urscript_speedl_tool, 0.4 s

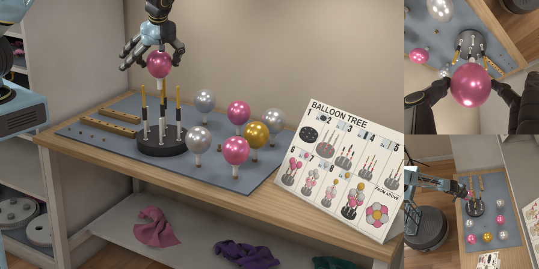R -144 553 1731, -5 90 43, -99 0 -13, 83, tips 0 -57 176, 30 119 162, 0 50 178, -30 118 162. Camera 910, 0 43 90, 100 0 0

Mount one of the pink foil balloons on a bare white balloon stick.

speedl(in_tool([0.034, 0.003, 0.072, 0.00, 0.00, 0.00]), a=5)
rq_move(122)
set_thumb([0.000, 0.000, 0.000])
set_index([0.000, 0.000, 0.000])
set_middle([0.000, 0.000, 0.000])
set_ring([0.000, 0.000, 0.000])
